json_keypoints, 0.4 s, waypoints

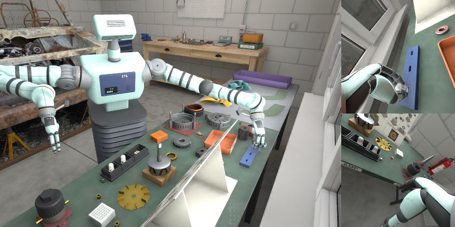R 374 -320 114, -12 0 -99, 99 0 -12, 81, tips 13 -10 103, 18 89 104, 3 90 105. L 644 525 41, -5 -1 -100, -97 25 4, 11, tips 13 -29 104, 21 -52 105, 5 -53 105. Base. Camera 1235 -213 606, -81 39 -43, 43 90 1
{"right": {"points": [389.0, -319.9, 232.7, 324.5, -319.9, 119.7, 424.4, -319.7, 107.4], "thumb": [12.6, -10.4, 103.3], "index": [17.8, 89.0, 104.3], "middle": [3.4, 89.6, 105.3]}, "left": {"points": [649.9, 526.3, 160.4, 629.3, 528.7, 41.2, 659.3, 520.8, 39.9], "thumb": [12.9, -29.0, 103.9], "index": [20.7, -51.8, 104.9], "middle": [4.6, -53.2, 104.6]}, "base": [0.0, 0.0, 0.000]}

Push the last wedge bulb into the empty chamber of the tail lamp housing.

{"left": {"points": [650.2, 526.3, 166.5, 634.9, 527.3, 47.1, 654.3, 522.2, 46.2], "thumb": [15.1, -51.0, 94.0], "index": [17.7, -39.9, 100.9], "middle": [4.4, -43.1, 99.7]}, "base": [0.1, 0.0, 0.000]}
